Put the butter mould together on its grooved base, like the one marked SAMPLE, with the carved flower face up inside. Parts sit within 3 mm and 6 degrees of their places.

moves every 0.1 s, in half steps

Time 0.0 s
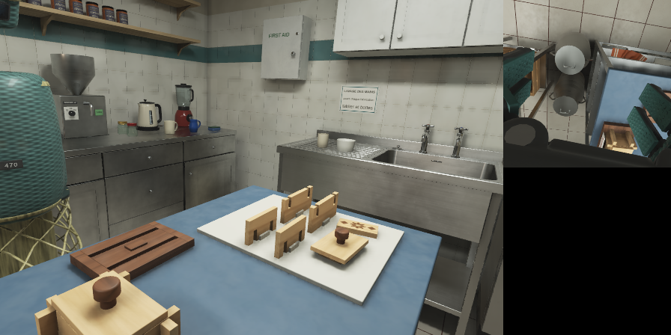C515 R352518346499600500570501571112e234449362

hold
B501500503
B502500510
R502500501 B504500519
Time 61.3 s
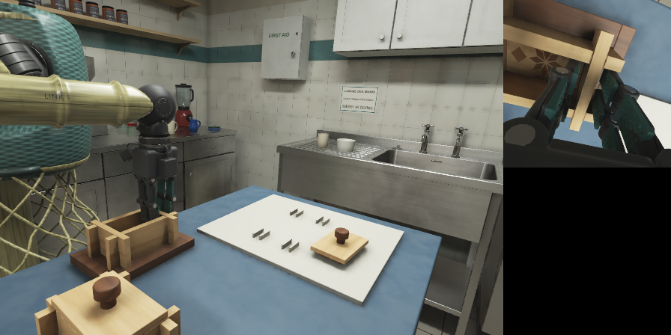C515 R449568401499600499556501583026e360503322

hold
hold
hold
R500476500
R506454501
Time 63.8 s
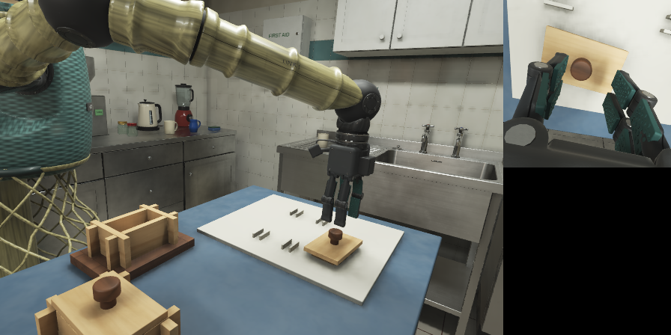C515 R549562399498600500566502575054e437473368

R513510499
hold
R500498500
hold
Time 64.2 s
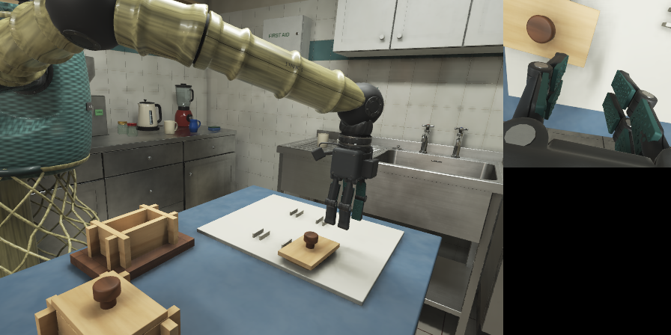C515 R551563399499600500566501575054e439473370

R499500497
R496496479500498500500
R495492456501494498500
R494490437501490498500
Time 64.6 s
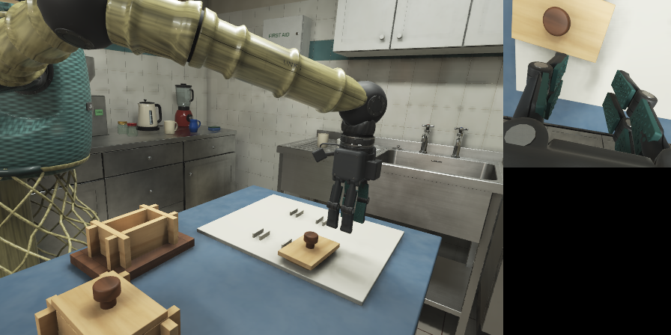C515 R550562392500600500564500577054e437473368

R494492428500490500500e478506475
R496500444498492499500e484512480
R497508466
R497508486500498500500
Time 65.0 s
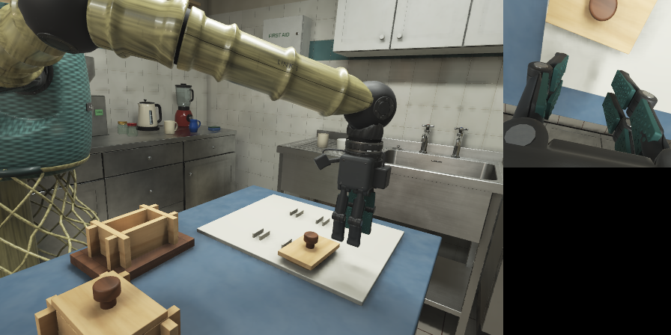C515 R549563381500600500560500580054e434475364

hold
hold
hold
R497520497498500499500
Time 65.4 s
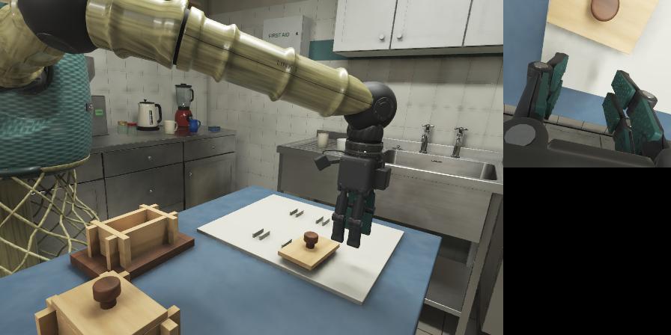C515 R549563381500600500560500580054e434476364

R495544491
R494550493
R498538499
R499520502
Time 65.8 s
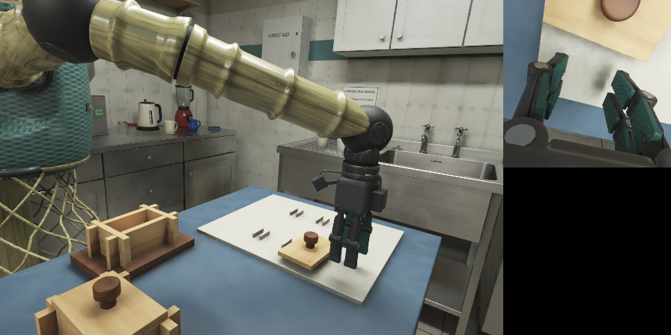C515 R548574380500600499560501580054e435479364

hold
hold
R497496501500500500460
R499498502499500502460
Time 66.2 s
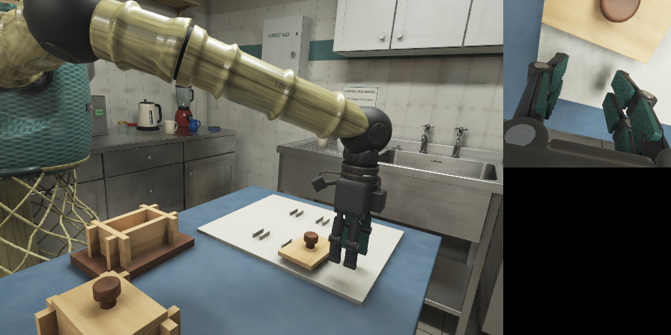C515 R548573380500600499560501580048e435479364

R500500500500500500460
R499500502500500500462
hold
hold
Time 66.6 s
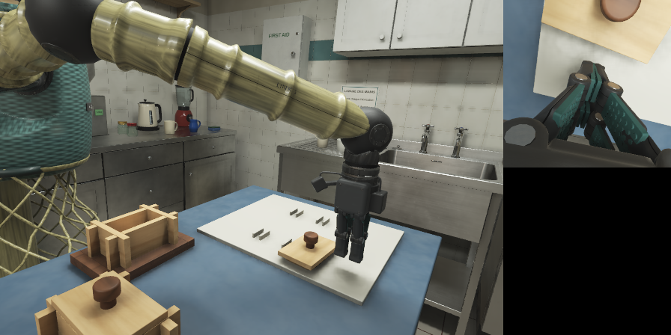C515 R548574380499600499560501580000e435479365

hold
hold
R497478501500500500540
R491456507498500499540e487488486
R470450524498504499540e472480473
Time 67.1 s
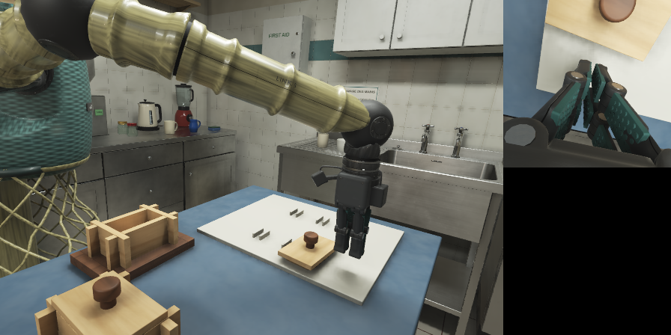C515 R548569380499600499560501580014e434477363

R450460542500506500540
R441470547502508501500
R442480545502508501500
R453494534502506501500
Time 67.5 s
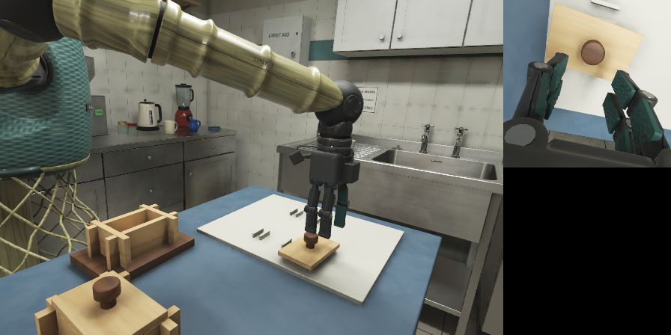C515 R536563389500600499564501577054e426473356

R468500525
R483502515
hold
hold
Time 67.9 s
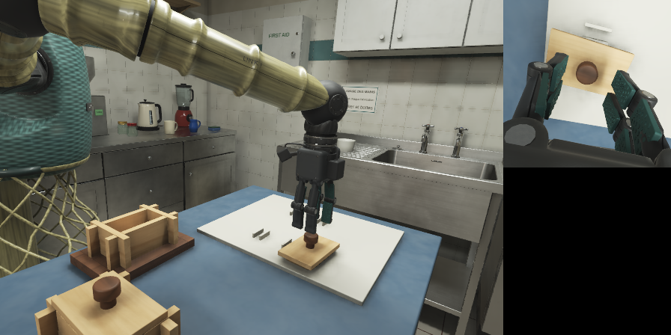C515 R532563392500600500565500576054e423472354

hold
R499524502499502502500
R499548502e514518508
R501554503e509526504
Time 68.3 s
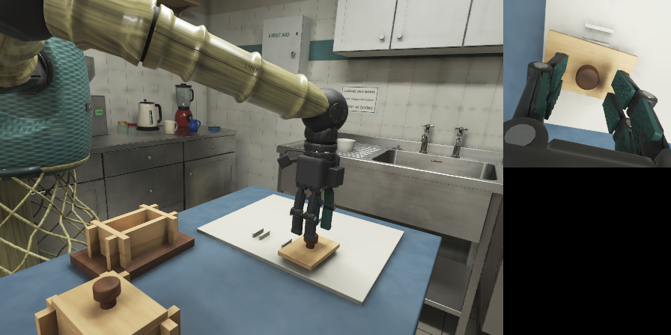C515 R532568392499600499566501575054e425474355

R500544500e507520503
R498524499e504510502
Re500500500
hold
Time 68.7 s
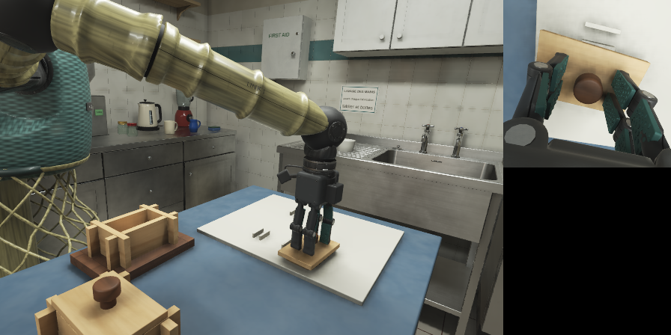C515 R532575392499600499566501575054e426476355

R498498504500500500460
R499498502500500500460
R500498500500500500460
R500498500500500500467
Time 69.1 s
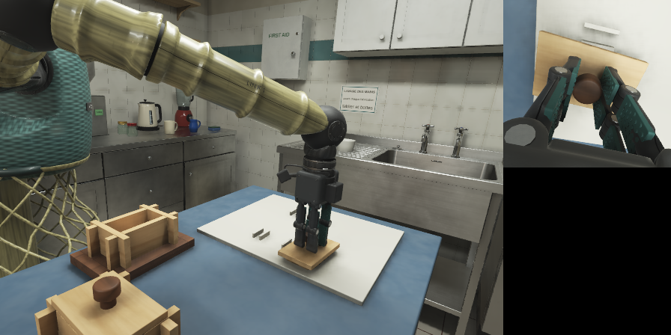C515 R532574392499600499566501575027e426476355

hold
hold
hold
R499476502
R495450502
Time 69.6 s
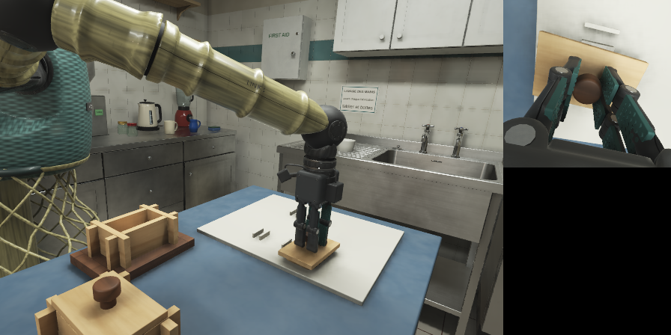C515 R533573392499600500566501575027e426476355

R481430503498498499500
R462424501e459484468
R431440499500498500500
R404464496502496501500
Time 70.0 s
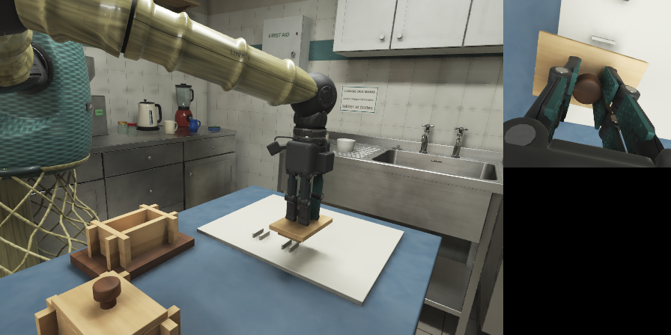C515 R524559392500600499565501576026e416472348

R390480497
R388486498501496503500
R390488499499496502500e414540446
R389488501499496502500e413550450
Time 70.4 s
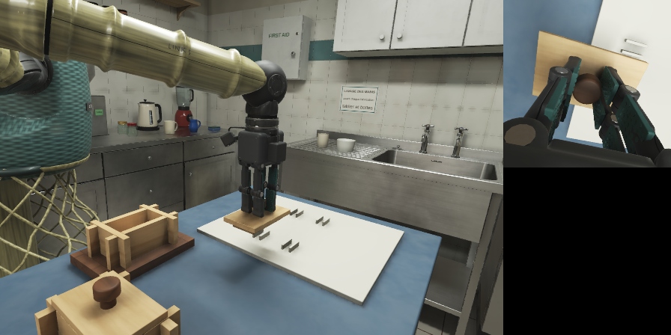C515 R501555391501600499562500578026e397478334

R387486500499496502500e407558452
R388486498501496503500
R386490497501496503500
R388490498501496503500
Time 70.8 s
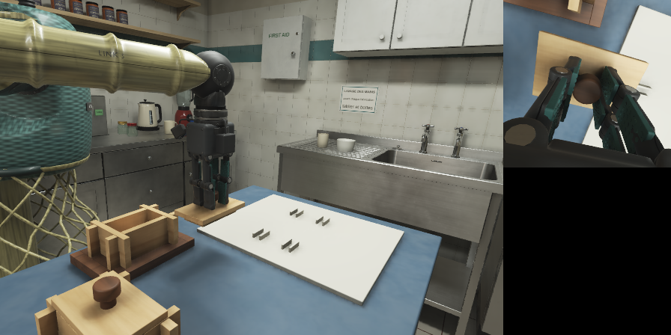C515 R477553391501600499560500580026e376491325

R388488498499496502500
R388488498498496504500
R394490499498496504500
R402494500501496503500
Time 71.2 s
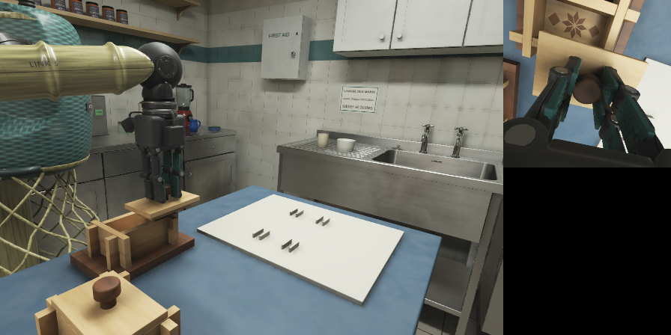C515 R453550390501600499557501582026e356506322

R422504499
R446514499499498502500
R472520499
R491518501
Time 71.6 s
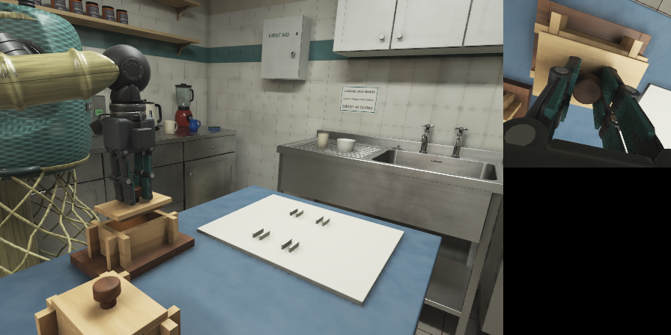C515 R441553390500600499556501583026e344514322

R499510502
hold
hold
hold
R499500502
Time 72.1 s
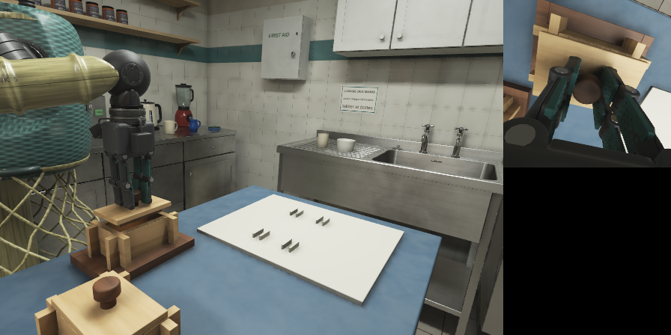C515 R441554390500600499556501583026e344514322

R499504502501502503500
R499508502
R500510500501502503500
R500510500
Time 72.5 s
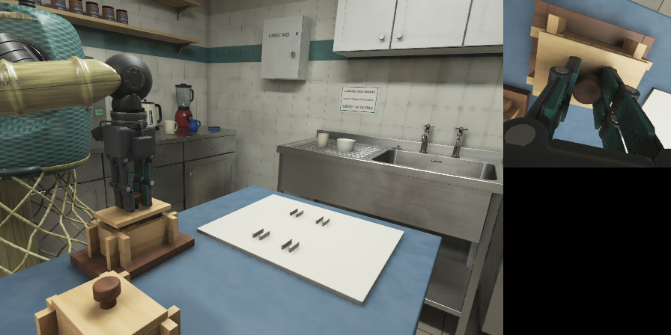C515 R441556390498600500557501582026e344514322

R499508502500500500500
R499508502
R499510502
R499510502
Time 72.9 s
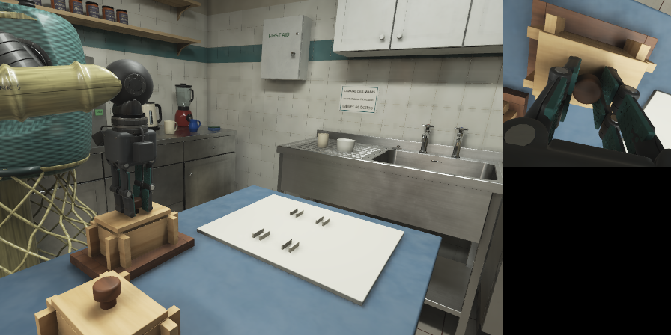C515 R441558390498600500557501582026e344514322

R499510502
R499508502
hold
hold
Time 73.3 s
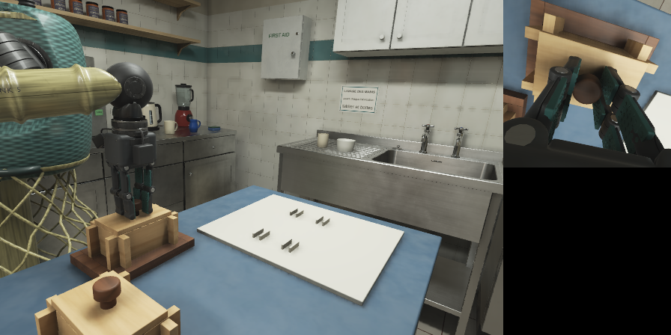C515 R441559390498600500557501582026e344514322

R500506500500500500523
R500504500
R499500502
R499492502
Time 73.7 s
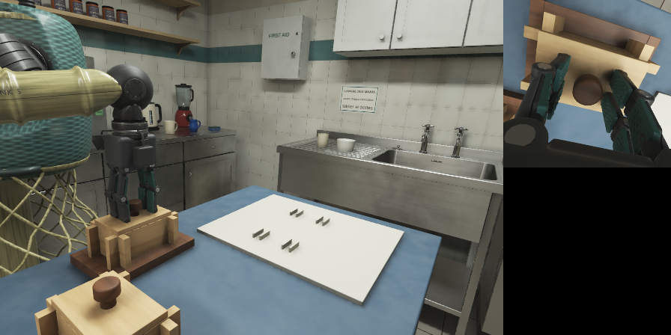C515 R441560390498600500557501582050e344514322

R499476502
R499458502
R499438502
R499422502e517498501
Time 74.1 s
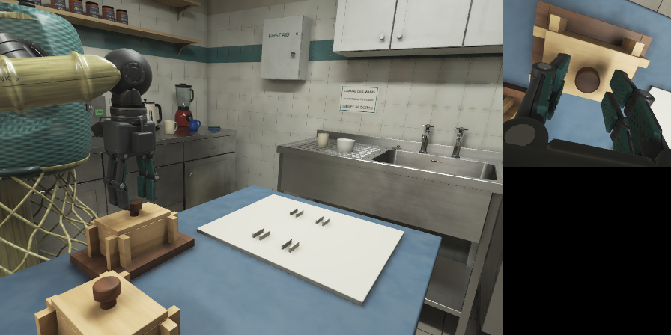C515 R441552390499600500557501582050e345513322

R499414502e523496501
R499416502
R499426502
R499440502
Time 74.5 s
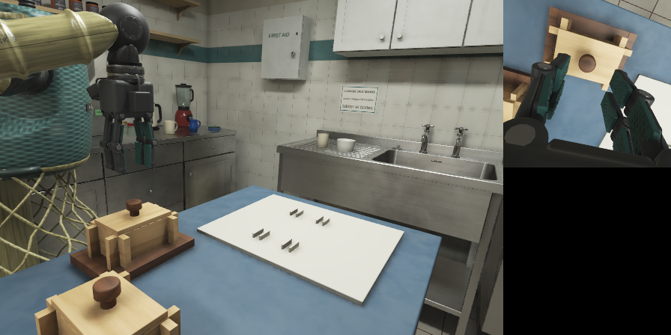C515 R441534390499600500557501582050e349512322

R499468502
R502490501
hold
hold
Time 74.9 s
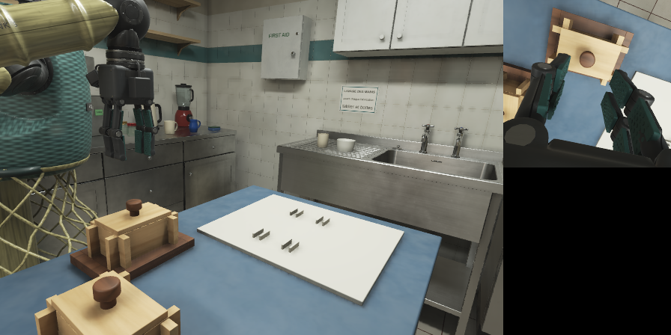C515 R441530390499600500557501582050e351511322

hold
hold
hold
hold
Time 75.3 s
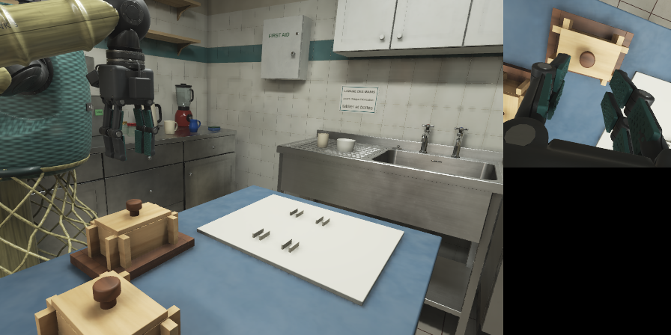C515 R441530390498600500557501582050e351511322

hold
hold
hold
hold
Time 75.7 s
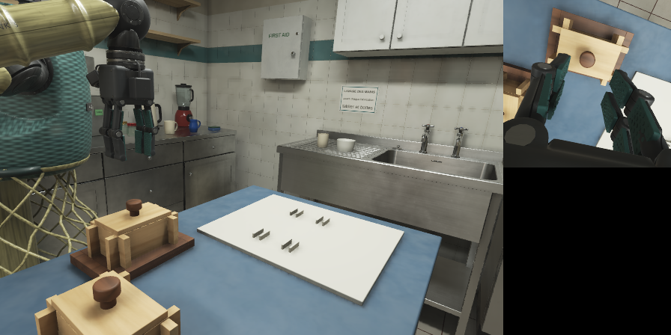C515 R441530390498600500557501582050e351511322

done
